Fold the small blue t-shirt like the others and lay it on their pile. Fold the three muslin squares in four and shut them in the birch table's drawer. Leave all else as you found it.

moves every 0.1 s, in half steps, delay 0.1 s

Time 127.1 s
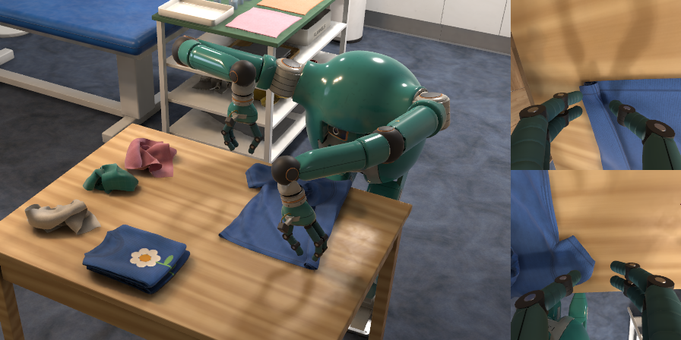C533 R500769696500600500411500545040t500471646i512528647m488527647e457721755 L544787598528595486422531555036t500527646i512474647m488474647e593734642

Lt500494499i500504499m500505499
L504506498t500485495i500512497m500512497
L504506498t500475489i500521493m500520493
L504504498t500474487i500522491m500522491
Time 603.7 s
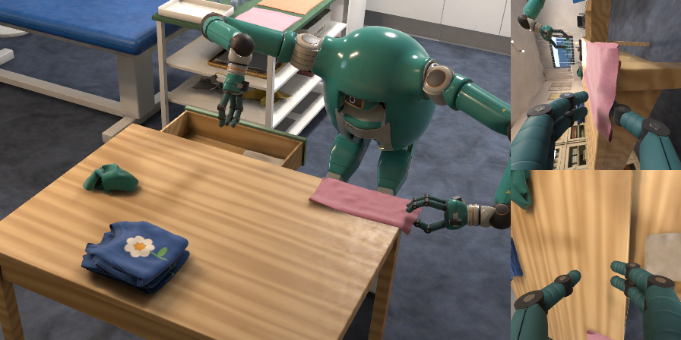C533 R488765726481590462541543581040t500471645i512528647m488528647e475726817 L621793649405517525516598492020t500519645i512483646m488482646e705753697

Li500499500
Lt500501501
hold
Lt500498500i500502500m500502500
Lt500497499
L500498500t500497500
Lt500498500
L502496500t500494498i500505498m500505498
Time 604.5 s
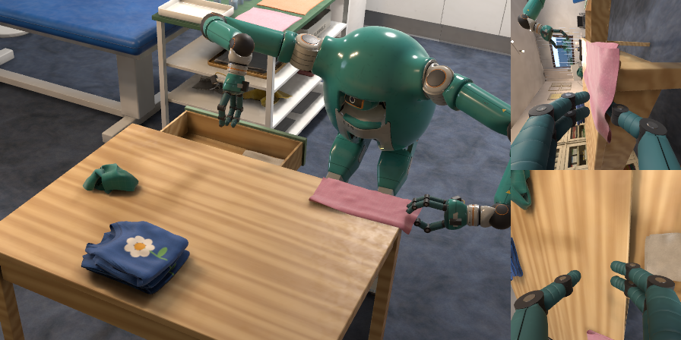C533 R488765726481590462541543581040t500471645i512528647m488528647e475726817 L621793649405517525516598492016t500517645i512484646m488485646e705753697

Lt500496500i500505500m500504500
Lt500497501
L500502500t500502501i500499501m500498501
Lt500496498i500503499m500503499
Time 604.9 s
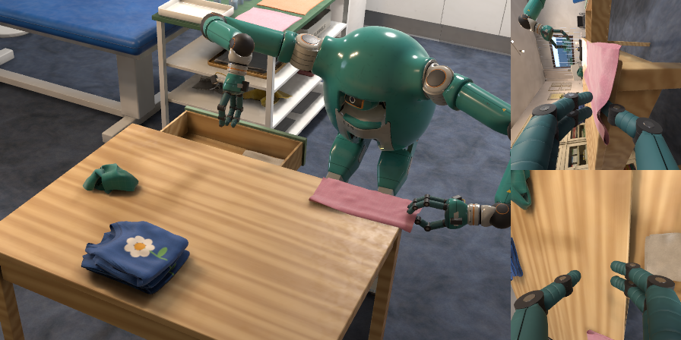C533 R488765726481590462541543581040t500471645i512528647m488528647e475726817 L621792649405517525516598492008t500513645i512488646m488488646e705752697

Lt500498500i500502500m500502500
Lt500496500i500504500m500504500
L502502500t500498501i500504501m500503501
Lt500496500i500504500m500504500
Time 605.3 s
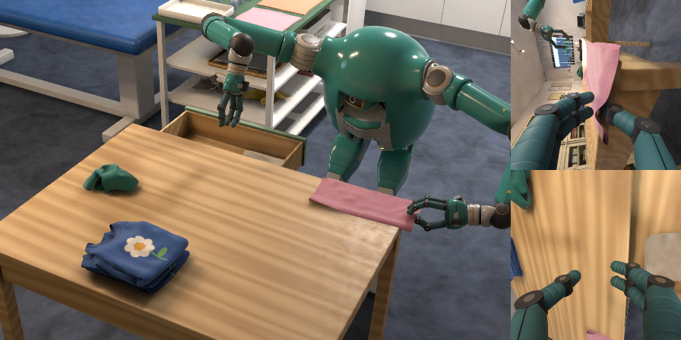C533 R488765726481590462541543581040t500471645i512528647m488528647e475726817 L621792649405517525516598492003t500510645i512491646m488490646e705753697

L500502500t500496500i500505500m500504500
Lt500496500i500505500m500505500
Lt500495500i500506500m500505500
Lt500499500i500507499m500506500
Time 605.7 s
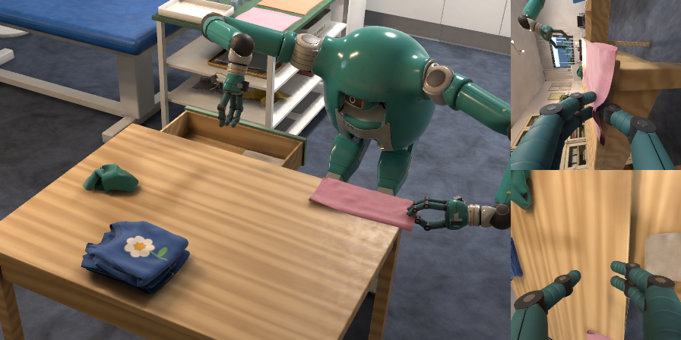C533 R488765726481590462541543581040t500471645i512528647m488528647e475726817 L621793649405517525516598492000t500508646i512493648m488493647e705753697

Lt500496498i500506497m500504498
Lt500489495i500511495m500509496
L498498500t500483492i500514493m500512494
L498494500498502498500t500481491i500515493m500513494
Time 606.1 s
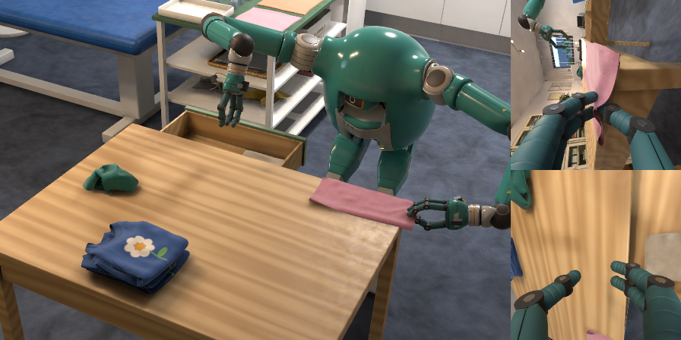C533 R488765726481590462541543581040t500471645i512528647m488528647e475726817 L621793649405517525516598492000t500508646i512495648m488495647e705753697

L498490500498502496500
L498490500498500496500
L500492498498500496500t500484492i500512494m500512494
L500494498498500496500t500489495i500509496m500508496
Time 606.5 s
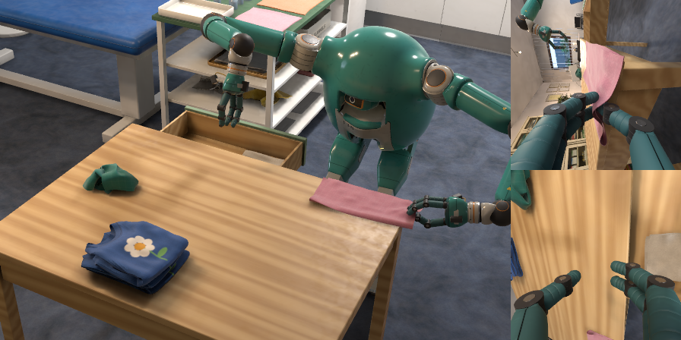C533 R488765726481590462541543581040t500471645i512528647m488528647e475726817 L621791648405520525518598490000t500507646i512496647m488495647e705751697

L500496498t500491496i500508497m500507497
L500498500
hold
hold
L494494503497500494500
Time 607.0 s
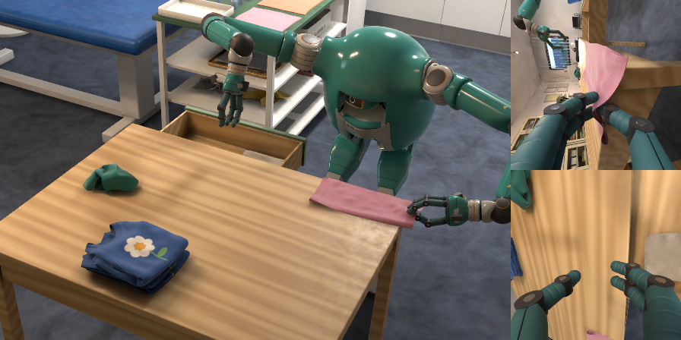C533 R488765726481590462541543581040t500471645i512528647m488528647e475726817 L621790648406521525519598490000t500508646i512496648m488495647e705750697

L487488507495500486500
L479480510490500479500
L475476512486500473500
L473472514485500471500
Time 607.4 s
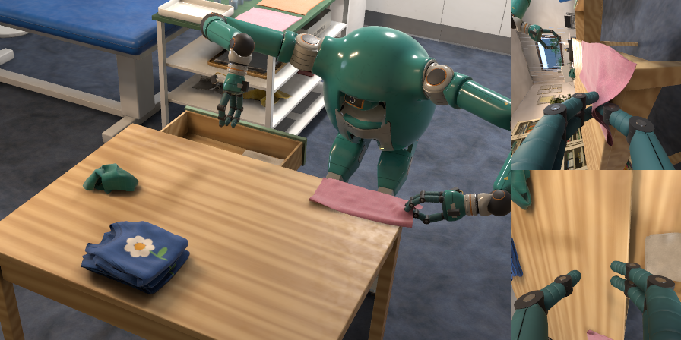C533 R488765726481590462541543581040t500471645i512528647m488528647e475726817 L618788650409533523531594485000t500508646i512496648m488495647e707744698

L473472514485500471500
L473472512485500471500
L475472512485500471500
L475472512485500471500
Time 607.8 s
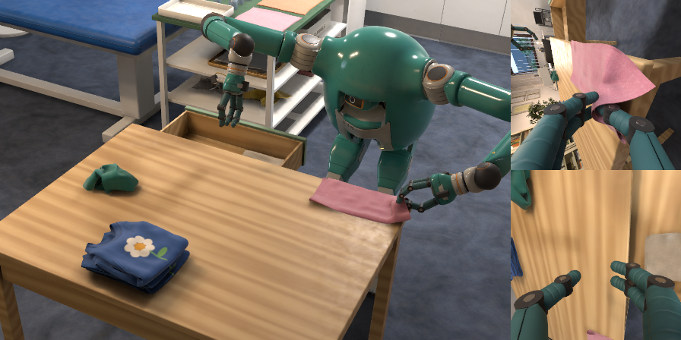C533 R488765726481590462541543581040t500471645i512528647m488528647e475726817 L612782652418555519550583475000t500508646i512496648m488495647e706737699

L475474512485500471500
L475474512485500471500
L477474514485500471500
L475474514485502471500
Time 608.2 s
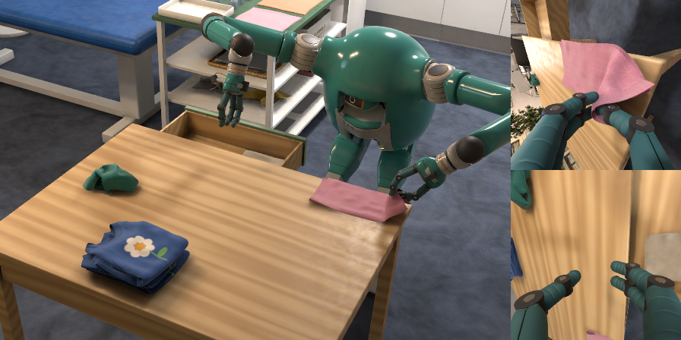C533 R488765726481590462541543581040t500471645i512528647m488528647e475726817 L607777655432572511566567467000t500508646i512496648m488495647e703732697

L475476512485502471500e467476485
L475476512484500471500e460472483
L473474512484500471500
L471474513485500471500
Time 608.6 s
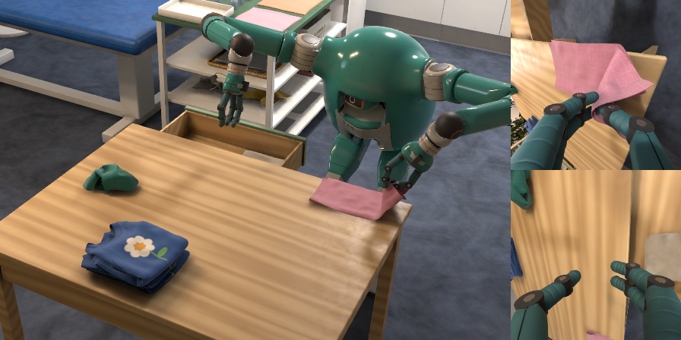C533 R488765726481590462541543581040t500471645i512528647m488528647e475726817 L602772657449586503578547460000t500508646i512496648m488495647e694727693

L473476510485500471500
L473476512485500471500
L471478513485500471500
L469480513485500471500
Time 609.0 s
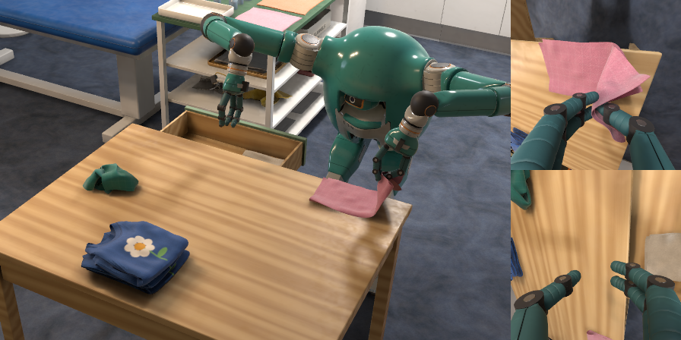C533 R488765726481590462541543581040t500471645i512528647m488528647e475726817 L597767660469595493586525456000t500508646i512496648m488495647e682722690

L469486515483500469500
L469492515484500471500
L469496515485500471500
L469504517485500471500
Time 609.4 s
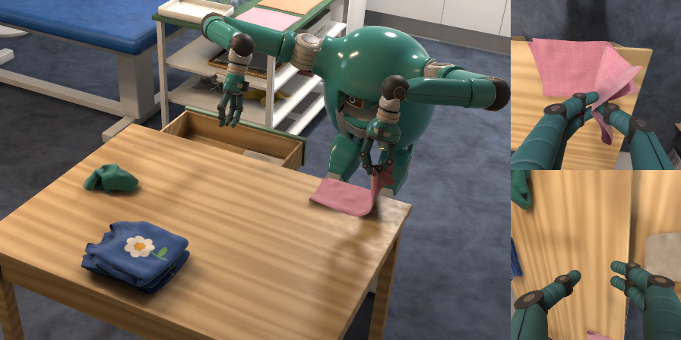C533 R488765726481590462541543581040t500471645i512528647m488528647e475726817 L591764662490598482589501455000t500508646i512496648m488495647e667717688

L465510519484500471500e422478505
L463516519484500471500
L463520519485500471500
L463524519485500471500
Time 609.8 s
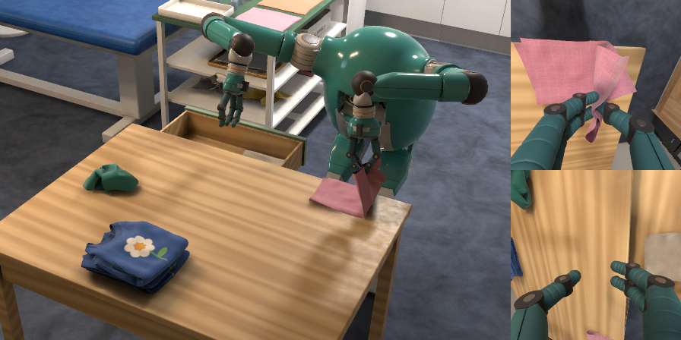C533 R488765726481590462541543581040t500471645i512528647m488528647e475726817 L584766666511595471587476456000t500508646i512496648m488495647e649714689

L462526519485500471500
L460528522485500471500
L460534522485500471500e406506530
L460538522484500471500e407502540
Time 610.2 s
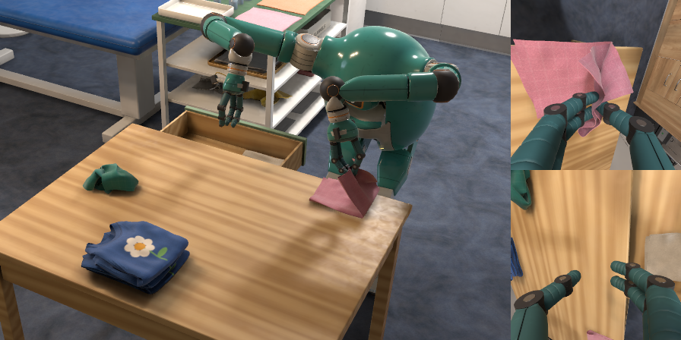C533 R488765726481590462541543581040t500471645i512528647m488528647e475726817 L576772670531587462579454460000t500508646i512496648m488495647e629715693

L462538521484502473500e404504546
L462538519486502475500e412510550
L463538517490500479500e416520549
L471532513492500483500e435522542
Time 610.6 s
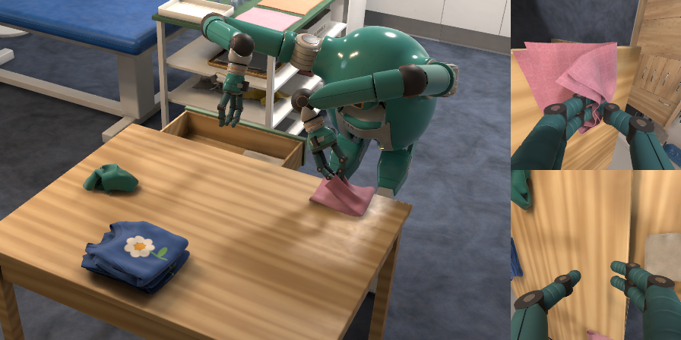C533 R488765726481590462541543581040t500471645i512528647m488528647e475726817 L568780674547574453568435466000t500508646i512496648m488495647e610718704

L481524508493500489500e456518530
L490514503e479508516
hold
hold
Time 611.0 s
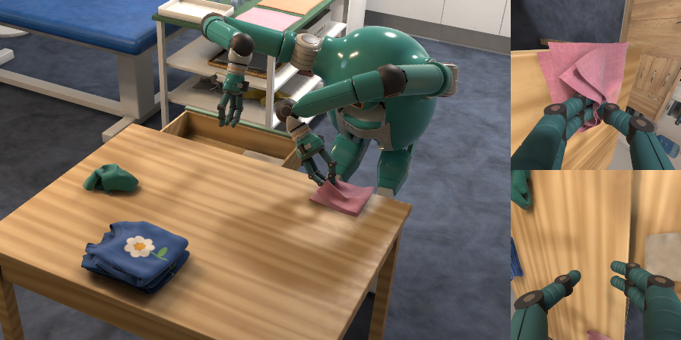C533 R488765726481590462541543581040t500471645i512528647m488528647e475726817 L564784675553569450563429469000t500508646i512496648m488495647e604720708

hold
hold
L496502502500500498500
L492502505500500496500
L491506507498502496500
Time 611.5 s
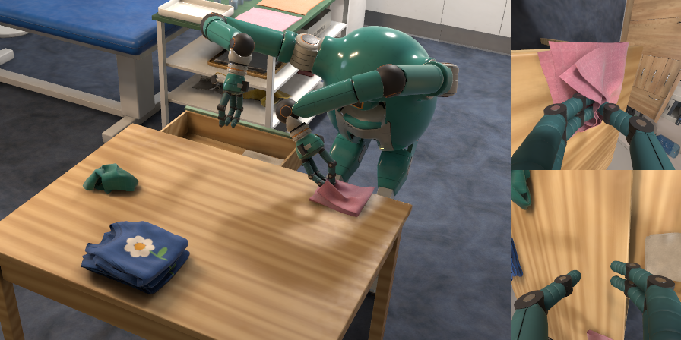C533 R488765726481590462541543581040t500471645i512528647m488528647e475726817 L564784676553569450563429469000t500508646i512496648m488495647e603721709

L491508507497502494500
L489510507497502494500
L488510505497500494500
L490512505497500494500
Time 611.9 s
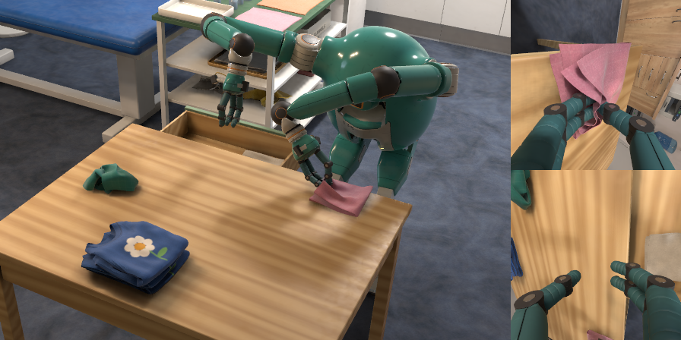C533 R488765726481590462541543581040t500471645i512528647m488528647e475726817 L561786677555566448560426469000t500508646i512496648m488495647e599724711

L490512505496500494500
L492512505496500494500
L496510502497500494500
hold
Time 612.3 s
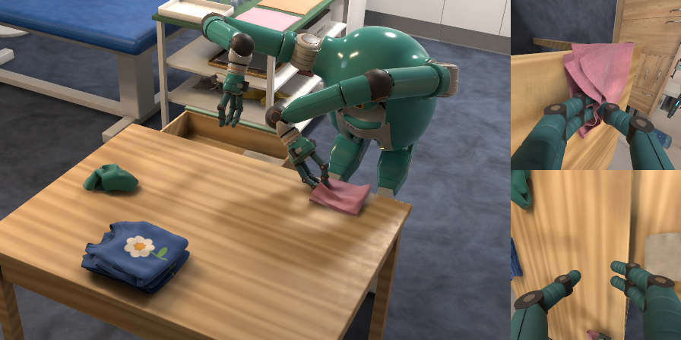C533 R488765726481590462541543581040t500471645i512528647m488528647e475726817 L560788678558562447556423471000t500508646i512496648m488495647e596728714

hold
hold
L500498500t500492496i500506497m500506497
L502498498t500495498i500502498m500503498
L504496498t500504499i500493499m500494499
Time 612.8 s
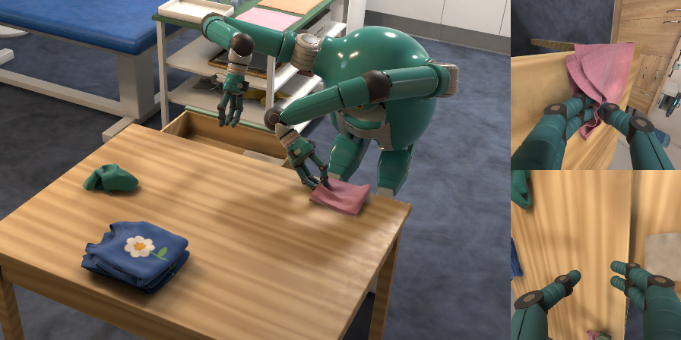C533 R488765726481590462541543581040t500471645i512528647m488528647e475726817 L560788678559561447556422471000t500508646i512496648m488495647e596728714

L506496497t500502499i500496499m500497499e502490500
L504496498t500511500i500488500m500489500e502490502
L502496498t500504500i500495500m500496500e502492502
L500496500t500509500i500491500m500491500
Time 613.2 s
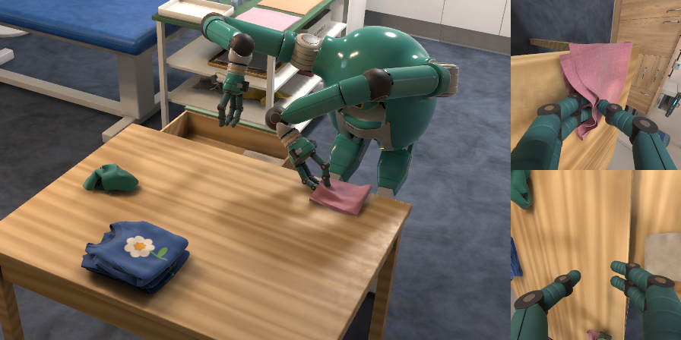C533 R488765726481590462541543581040t500471645i512528647m488528647e475726817 L560788677558561447556422471009t500514645i512488647m488488646e596726714

L498496502t500504500i500495500m500496500
L489498507t500505500i500494500m500494500
L477498512t500504500i500495500
L469498517t500503500i500496500m500497500
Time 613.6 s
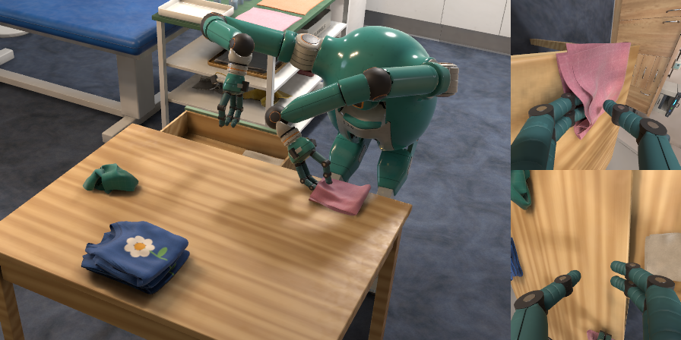C533 R488765726481590462541543581040t500471645i512528647m488528647e475726817 L559787678559561447556422471021t500520645i512482646m488482646e594727716

L465498517t500502500i500496500m500498500
L471492516503500506500
L479482514505500510500t500502500i500497500m500498500
L487456511507500515500
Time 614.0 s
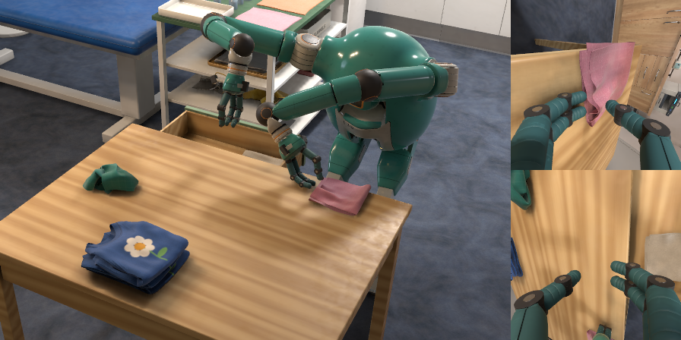C533 R488765726481590462541543581040t500471645i512528647m488528647e475726817 L552785682557564448558424470027t500522645i512478646m488479646e591728720

L493436513510502521500t500502500m500498500
L501434512514506521500
L509446509513512515500
L518456504513520509500
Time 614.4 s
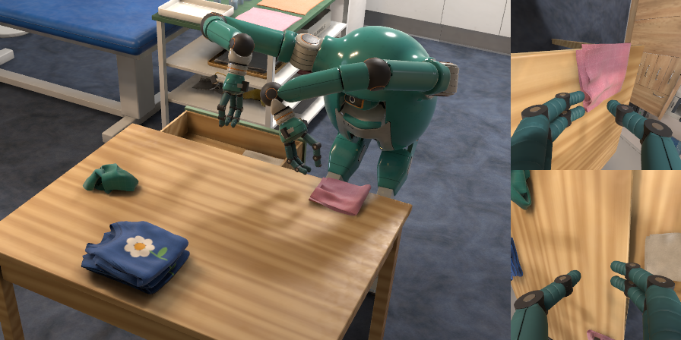C533 R488765726481590462541543581040t500471645i512528647m488528647e475726817 L551774684546575452566435463030t500524645i512477646m488477646e599715716

L528462502515528507500t500501500m500499500
L542466498514530505500
L550470494514530503500i500499500m500499500
L557472489512530503500
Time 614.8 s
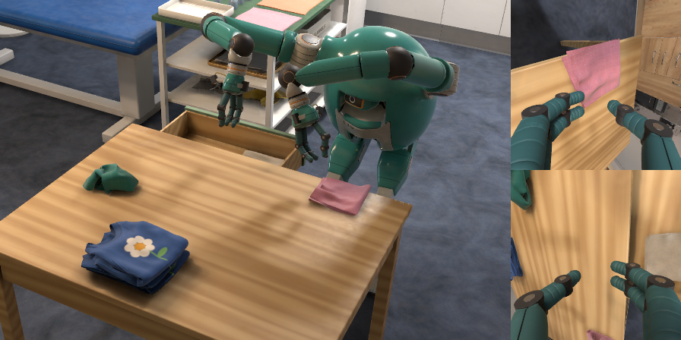C533 R488765726481590462541543581040t500471645i512528647m488528647e475726817 L558766684532581451560443444032t500525645i512477646m488476647e615704708

L561474487514530503500m500499500
L565476486514530503500
L567480484514530503500t500501500i500499500
L567486484514530503500e603506463
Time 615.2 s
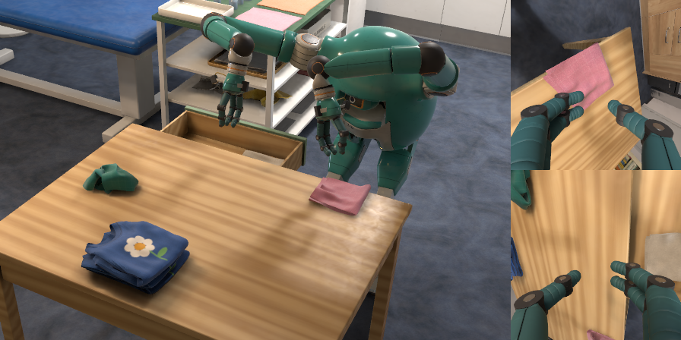C533 R488765726481590462541543581040t500471645i512528647m488528647e475726817 L571761682519586453546450426033t500525646i512476646m488476647e636699700

L567490482512532503500e603518465
L563494483510532501500
L559496483506532499500m500499500
L559500485504532498500e583526485
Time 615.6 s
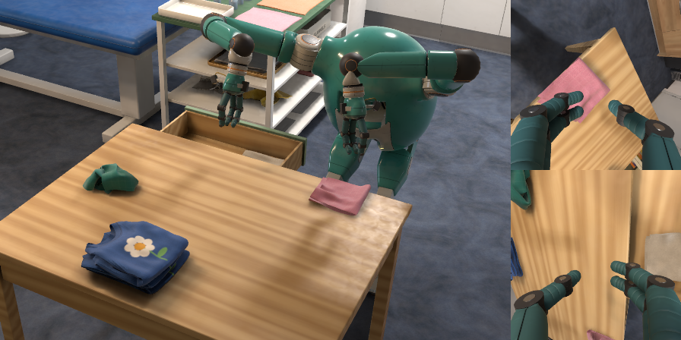C533 R488765726481590462541543581040t500471645i512528647m488528647e475726817 L585759678506590457527457414034t500526646i512475647m488475647e657702695

L559500483502532498500e583532487
L561500481500532498500
L561500481500534498500t500501500
L563500481500534496500
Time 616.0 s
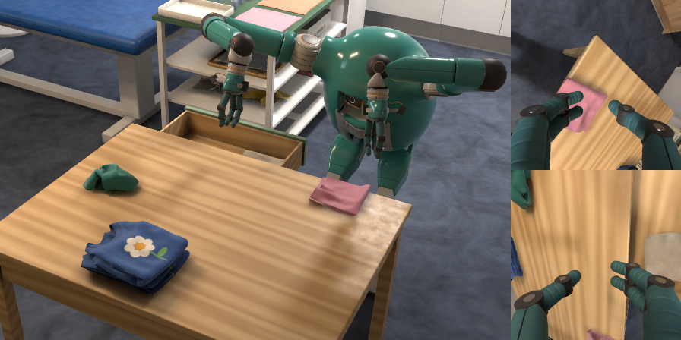C533 R488765726481590462541543581040t500471645i512528647m488528647e475726817 L597759675497590457504458410034t500526646i512475647m488475647e676708694

L563500481500532496500
L564500478500532496500
L564500476500534498500
L566500476500534498500
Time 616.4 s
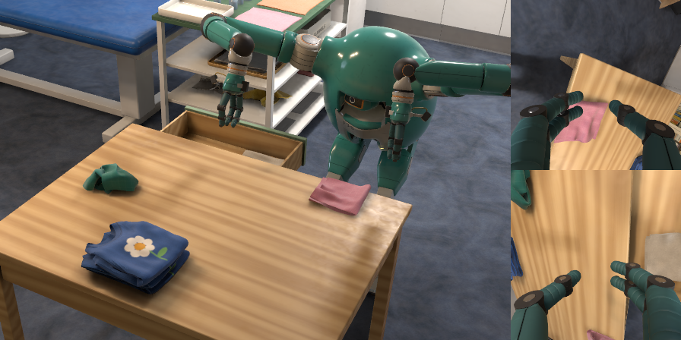C533 R488765726481590462541543581040t500471645i512528647m488528647e475726817 L611759670489591459481458411035t500527646i512475647m488475647e694714698

L564500476500532498500i500499500
L552500479500526496500
L539500485500520498500
L519500492
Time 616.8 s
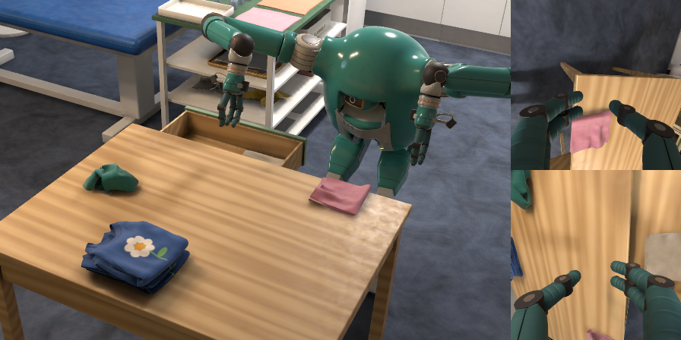C533 R488765726481590462541543581040t500471645i512528647m488528647e475726817 L623759666482591462462458418036t500527646i512474647m488475647e707719704

L508500497500504500500
L500500500
hold
B499500500
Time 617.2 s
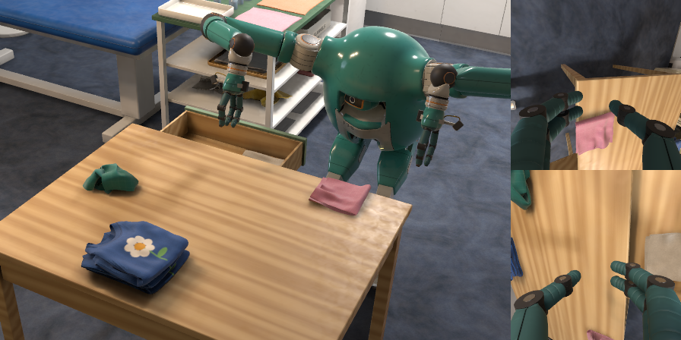C533 R488765726481590462541543581040t500471645i512528647m488528647e475726817 L625759665481591463459458419036t500527646i512474647m488475647e708719705

B493502500
B481503500
B467505500
B454507500
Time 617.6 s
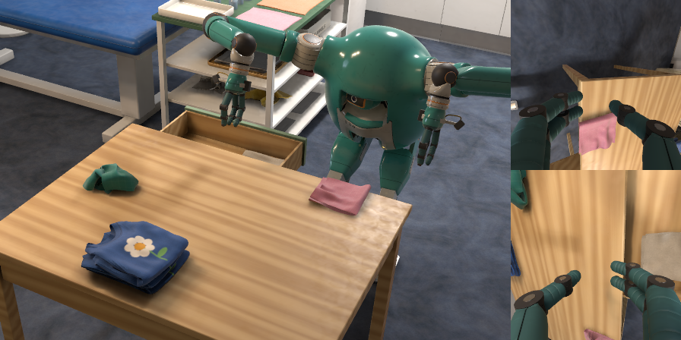C533 R492765732481591462541542581040t500471645i512528647m488528647e480726823 L629759671481591463459458419036t500527646i512474647m488475647e712719711

B445509500
B441510500
B440510500
B441509501
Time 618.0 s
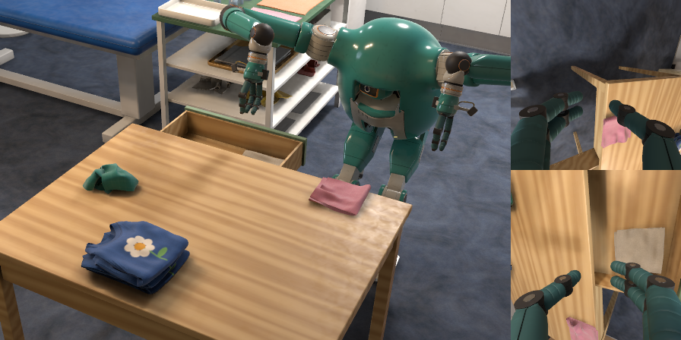C533 R507765752481590462541543581040t500471645i512528647m488528647e494726843 L644759692481591463459458419036t500527646i512474647m488475647e727719731

B446508501
B455507500
B467505500
B481503500
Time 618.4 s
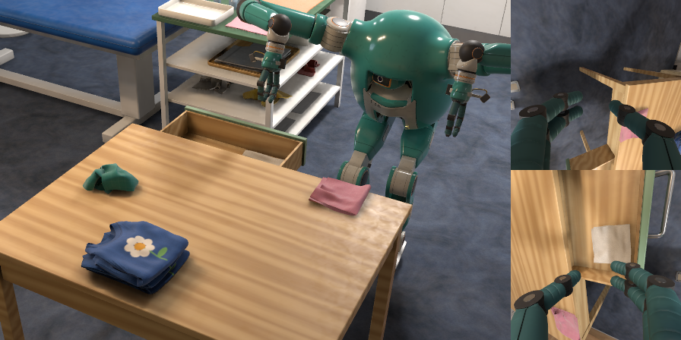C533 R519765769481590462541543580040t500471645i512528647m488528647e506726860 L657758709481591462459458419036t500527646i512474647m488475647e739719748

hold
hold
hold
hold
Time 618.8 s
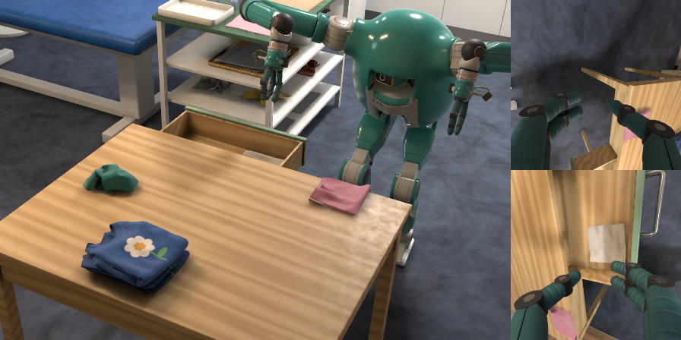C533 R520765770481590462541543581040t500471645i512528647m488528647e507726861 L657759709481591463459458419036t500527646i512474647m488475647e739719749

hold
hold
hold
R513500487
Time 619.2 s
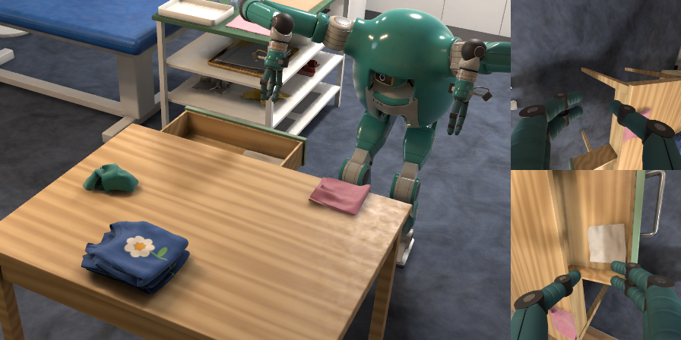C533 R520765770481590462541543581040t500471645i512528647m488528647e507726861 L657759709481591463459458419036t500527646i512474647m488475647e740719749

R530500473498500500500i500499500m500499500
R546502456496500502500t500504499i500497499m500497499
R555504443496500502500t500501500i500499500m500499500
R559506439496500502500t500505499i500496499m500497499
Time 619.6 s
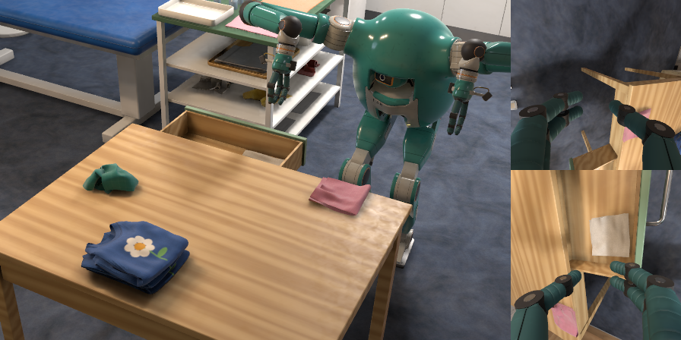C533 R529765761480590460541545580037t500473645i512526646m488526646e508727849 L657759709481591463459458419036t500527646i512474647m488475647e740719749

R559506437494500503500t500499500i500501500m500501500
R559508437494500503500t500504500i500497500m500497500e519500422
R557510437494500503500t500499501i500501501m500501501
R555512435494500503500t500503500i500498500m500498500
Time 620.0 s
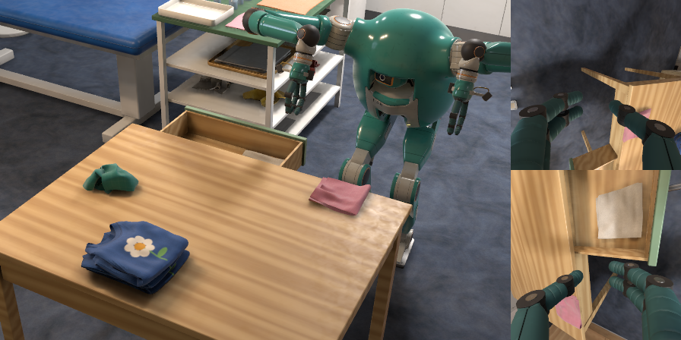C533 R541767747478588457540548578033t500475645i512525646m488525646e512728832 L657759709481591463459458419036t500527646i512474647m488475647e740719749

R553514435496500502500t500500501i500500501m500500501
R553514435496500504500t500499500
R551514435494500504500t500499500
R551514435494500503500i500499500m500499500
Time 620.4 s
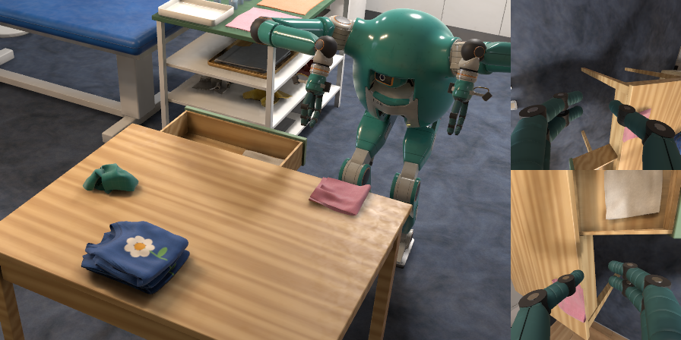C533 R552770733476586455539551577034t500474645i512525647m488525647e519730816 L657759709481591463459458419036t500527646i512474647m488475647e740719749

R549514436494500503500t500501500e543504440
R549516434494498503500e543506444
R547516434492500503500i500498499m500498499e547508444
R545518434492500503500
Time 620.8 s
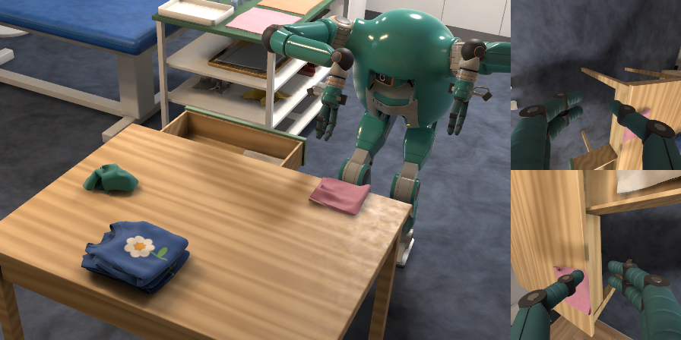C533 R563773719475584451538555574032t500475645i512524647m488524647e529732803 L657759709481591462459458419036t500527646i512474647m488475647e740719749

R543522434492500505500
R540526432492500505500t500501500
R540528430490498505500
R538530431490498505500t500504499i500497500m500497500
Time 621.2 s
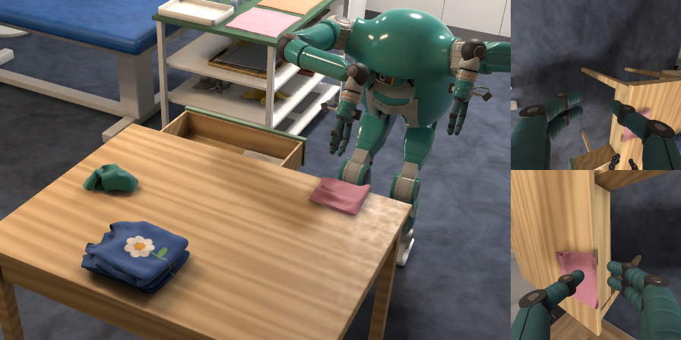C533 R571779704473580447536560572030t500476645i512523646m488523646e541736793 L657759709481591463459458419036t500527646i512474647m488475647e740719749

R536530433492500503500t500501500i500501500m500501500
R529524443494500503500t500505498i500497499m500497499
R519518460494500503500t500499500i500501500m500501500
R508508479t500498501
